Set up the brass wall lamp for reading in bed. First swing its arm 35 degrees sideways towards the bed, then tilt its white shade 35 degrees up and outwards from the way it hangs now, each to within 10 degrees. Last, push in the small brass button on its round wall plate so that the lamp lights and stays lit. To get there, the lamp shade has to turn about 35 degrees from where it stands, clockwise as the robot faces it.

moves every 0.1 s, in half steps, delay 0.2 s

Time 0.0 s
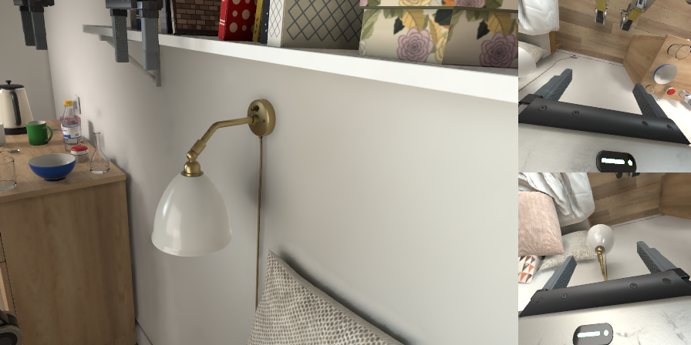C520 R450518415500600500438500579110e383479436 L376518477500600500438500579110e319479518

hold
R499514496503500494500
R496536487510500488500
R494556481518500478500
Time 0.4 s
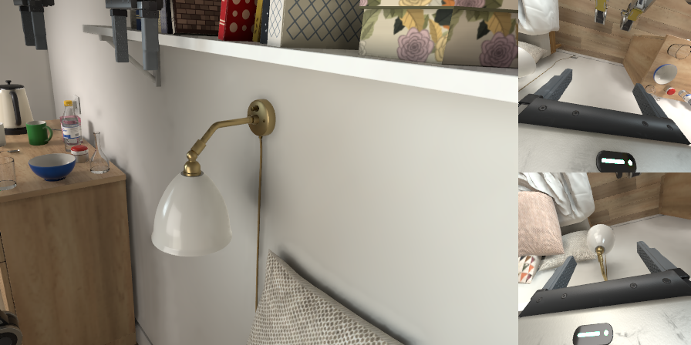C520 R450518415500600500438500579110e383479436 L376518477500600500438500579110e319479518

R495568477521500472500e454484488
R495570477524500470500e458482479
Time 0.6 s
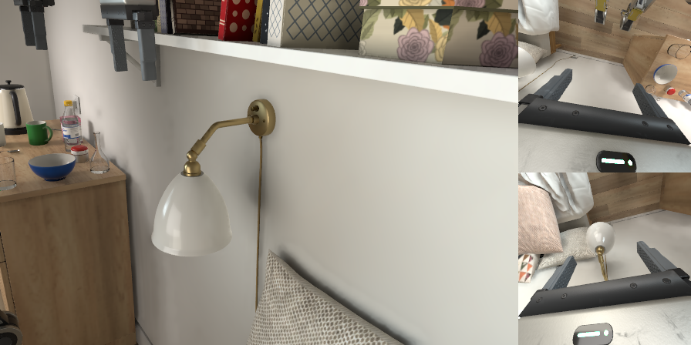C520 R449523413506600505438500579110e380479436 L376518478500600500438500579110e319479518

R498570480524500470500e474488486
R501568483524500470500e492496494
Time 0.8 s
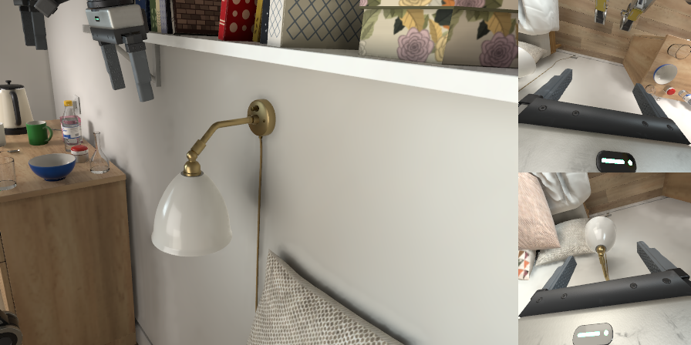C520 R449530411517598513438500579110e375477435 L376518478500600500438500579110e319479518

R505568485524500470500e506498492
R509566489525500468500e519498482
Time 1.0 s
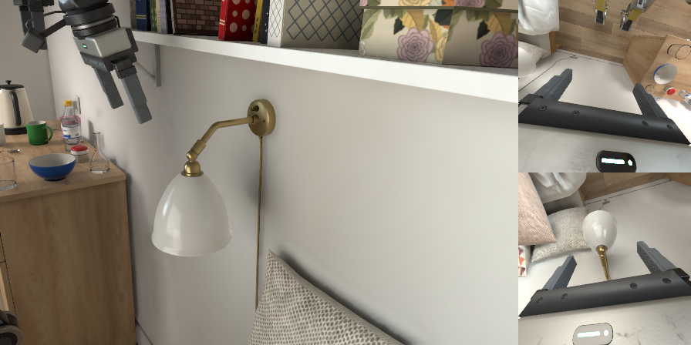C520 R449538409528593522438500579110e372476434 L376518477500600500438500579110e319479518

R512566492525500468500e532498476
R518564499524500470500e546502470
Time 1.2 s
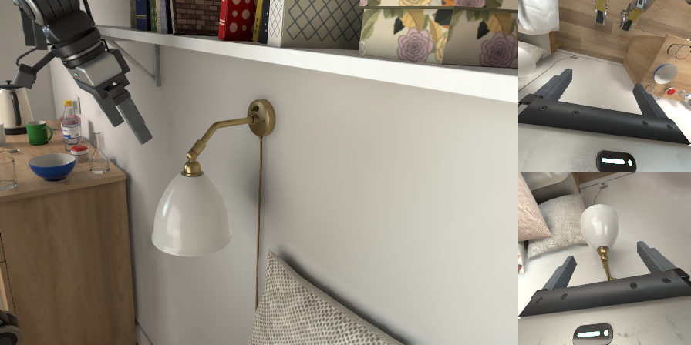C520 R449545407539587531438500579110e373475433 L376518478500600500438500579110e319479518

R525560507524500470500e562508467
R535554514524500470500e575518471
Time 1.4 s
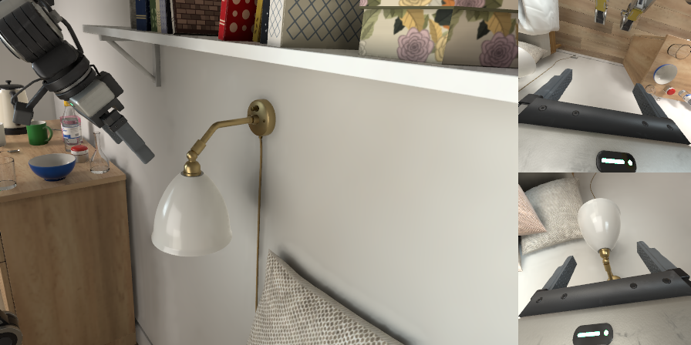C520 R451552407548579538438500579110e376475430 L376518477500600500438500579110e319479518

R540550520524500470500e586530477
R547542527524500467500e583534472
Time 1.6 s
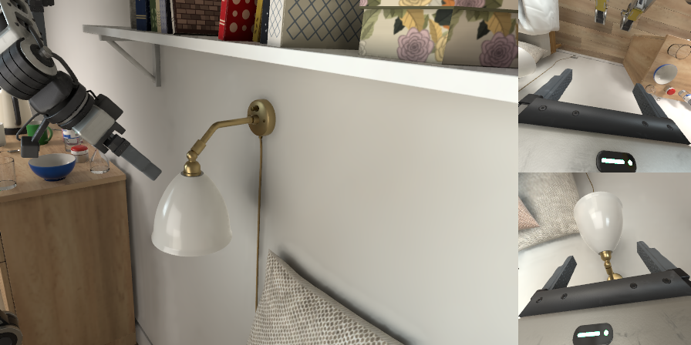C520 R454559408557569545438499579110e382476426 L376518477500600500438500579110e318479518

R550532533524500467500e574532459
R550522536524502470500
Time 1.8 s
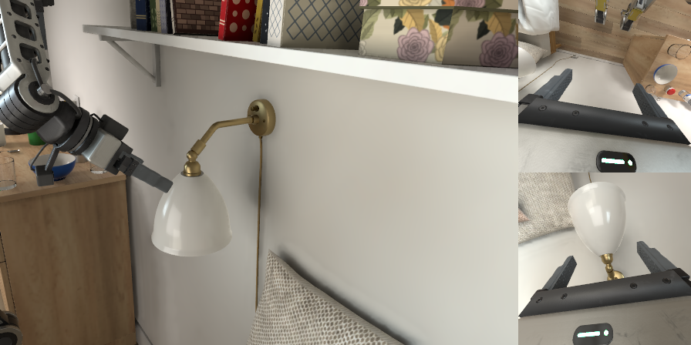C520 R458564410564558550438499579110e391479424 L376518477500600500438500579110e318479518

R550516536524502470500
R546512534518500478500
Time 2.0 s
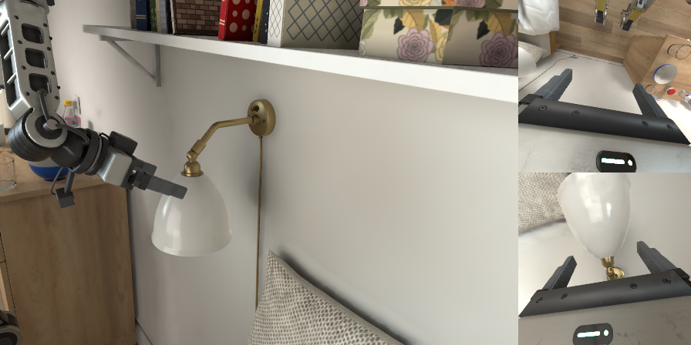C520 R464567414570546555438500579110e399482419 L376518477500600500438500579110e318479518

R539512530
R529510525
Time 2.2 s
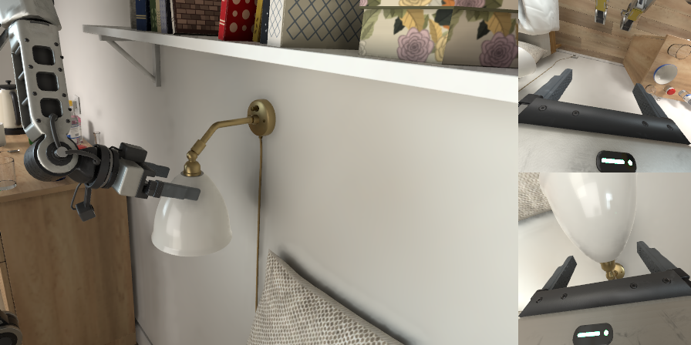C520 R469569417575534557439500579110e406486415 L376518477500600500438500579110e318479518

R519508518
R511506509
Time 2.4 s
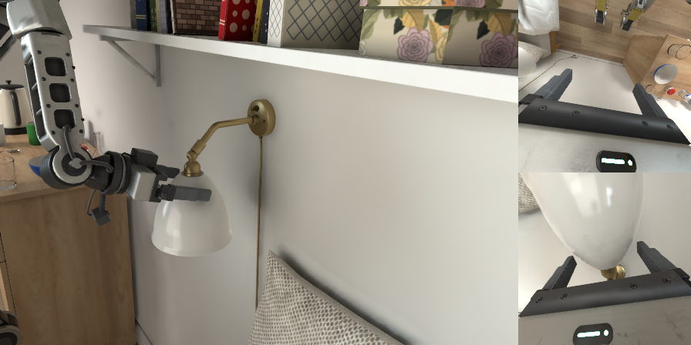C520 R473570420575531558439500579110e409489414 L376518477500600500438500579110e318479518

R506502503
hold
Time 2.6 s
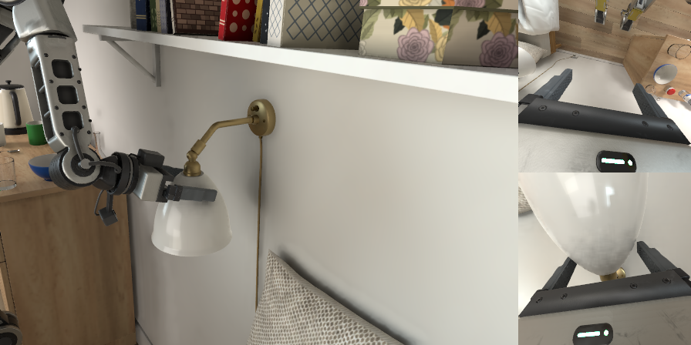C520 R474571422575531558439500579110e410490415 L376518478500600500438500579110e318479518

hold
R500500500500500500493
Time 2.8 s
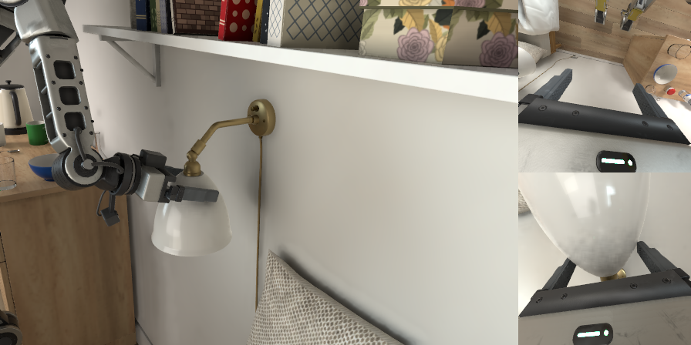C520 R475571422575531558439500579110e410490415 L376518477500600500438500579110e319479518

hold
R500500500500500500493
